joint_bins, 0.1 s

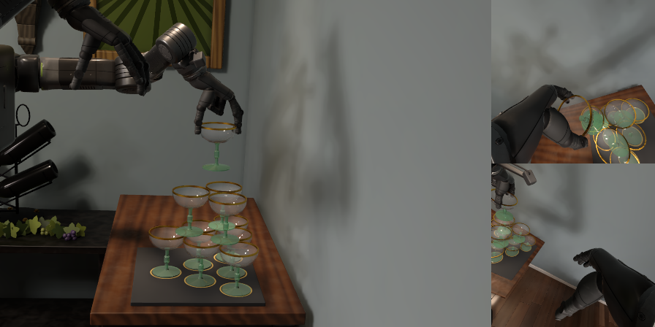R joints 119 68 -71 118 -88 101 -130, 373 -293 500, 0 0 -100, 100 0 0, 96, tips 15 -12 123, 21 106 124, 4 106 125, -13 107 122, -28 104 102. L joints 91 12 -69 80 48 -106 77, 570 46 369, 0 0 -100, -92 -39 0, 83, tips 14 0 125, 24 -100 126, 6 -98 126, -10 -43 56, -22 -42 51. Torso joints 331. Camera 559 -1388 641, 6 97 -24, 100 -4 6

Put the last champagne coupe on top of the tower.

126 129 127 130 127 126 129 255 128 128 128 128 128 128 128 128 128 128 128 128 128 128 128 128 128 121 130 130 134 133 183 128 128 128 128 128 128 128 128 128 128 128 128 128 128 128 131
